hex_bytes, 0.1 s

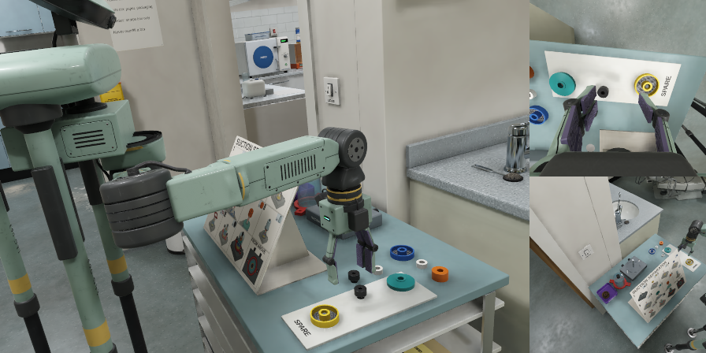R 114 453 741, 1 100 0, -88 1 -47, 68. Base. Camera 547, -4 32 95, 99 12 0

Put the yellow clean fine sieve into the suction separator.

8018EF8548008008006EE800800800
